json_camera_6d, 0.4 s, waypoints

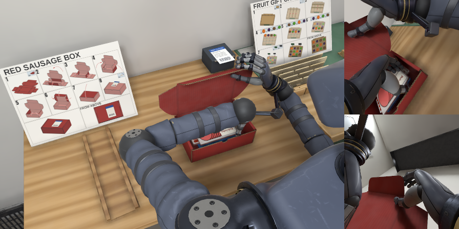R 217 -145 922, -99 -15 3, 4 -43 -90, 45, tips 16 19 125, 21 79 125, 4 80 125, -13 80 122, -27 82 109. L 232 45 987, 4 67 74, -10 74 -67, 49, tips 15 -15 124, 21 -79 126, 4 -79 125, -13 -80 122, -28 -82 109. Base. Camera 832, -4 -67 -74
{"right": {"position": [0.217, -0.145, 0.922], "rotation": [-0.150, 0.889, -0.433, 0.036, -0.433, -0.901], "gripper": 0.045, "thumb": [0.016, 0.019, 0.125], "index": [0.021, 0.079, 0.125], "middle": [0.004, 0.080, 0.125], "ring": [-0.013, 0.080, 0.122], "little": [-0.027, 0.082, 0.109]}, "left": {"position": [0.232, 0.045, 0.987], "rotation": [0.994, 0.047, -0.099, -0.101, 0.736, -0.669], "gripper": 0.049, "thumb": [0.015, -0.015, 0.124], "index": [0.021, -0.079, 0.126], "middle": [0.004, -0.079, 0.125], "ring": [-0.013, -0.080, 0.122], "little": [-0.028, -0.082, 0.109]}, "base": [0.000, 0.000, 0.000]}

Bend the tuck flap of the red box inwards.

{"right": {"position": [0.217, -0.133, 0.935], "rotation": [-0.167, 0.946, -0.278, 0.089, -0.266, -0.960], "gripper": 0.052, "thumb": [0.007, 0.010, 0.124], "index": [0.022, 0.076, 0.125], "middle": [0.004, 0.080, 0.125], "ring": [-0.013, 0.079, 0.122], "little": [-0.027, 0.081, 0.109]}, "left": {"position": [0.233, 0.045, 0.987], "rotation": [0.994, 0.046, -0.099, -0.101, 0.738, -0.667], "gripper": 0.053, "thumb": [0.016, -0.011, 0.125], "index": [0.021, -0.079, 0.125], "middle": [0.004, -0.080, 0.125], "ring": [-0.013, -0.080, 0.122], "little": [-0.028, -0.082, 0.109]}, "base": [0.000, 0.000, 0.000]}
